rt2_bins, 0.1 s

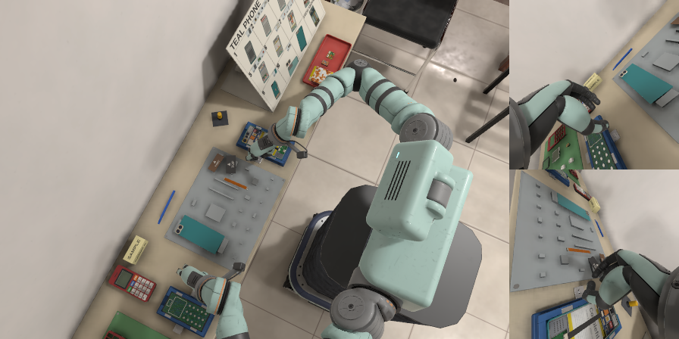R 469 -76 47, 3 2 -100, 75 66 4, 2, tips 15 28 89, 15 50 90, 5 36 61. L 469 309 119, 0 0 -100, -100 0 0, 30, tips 12 -18 104, 20 -61 105, 5 -61 105. Base. Camera 307 298 1257, 13 -26 -96, -91 -42 0

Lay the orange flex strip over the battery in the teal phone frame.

0 128 134 128 129 128 142 231 128 128 128 128 128 128 128 128 128 128 128 128 128 128 128 158 128 128 128 128 128 128 128 128 128 128 128 128
